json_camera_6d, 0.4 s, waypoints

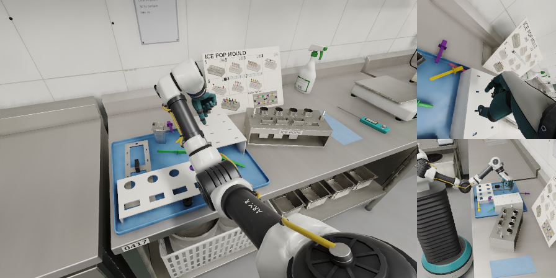R -13 -80 758, 23 80 55, 12 -58 80, 21, tips 15 22 124, 15 72 125, 6 43 75, -10 40 66, -21 39 60. Base. Head -38 39. Camera 1468, 2 -76 -65
{"arm": {"position": [-0.013, -0.080, 0.758], "rotation": [-0.965, 0.122, 0.231, 0.118, -0.584, 0.803], "gripper": 0.021, "thumb": [0.015, 0.022, 0.124], "index": [0.015, 0.072, 0.125], "middle": [0.006, 0.043, 0.075], "ring": [-0.010, 0.040, 0.066], "little": [-0.021, 0.039, 0.060]}, "base": [0.000, 0.000, 0.000], "head": [-0.672, 0.677]}

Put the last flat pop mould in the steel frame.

{"arm": {"position": [-0.013, -0.080, 0.758], "rotation": [-0.965, 0.122, 0.231, 0.118, -0.584, 0.803], "gripper": 0.021, "thumb": [0.015, 0.021, 0.124], "index": [0.015, 0.072, 0.125], "middle": [0.006, 0.043, 0.074], "ring": [-0.010, 0.040, 0.066], "little": [-0.021, 0.039, 0.060]}, "base": [0.046, 0.048, -0.046], "head": [-0.671, 0.677]}
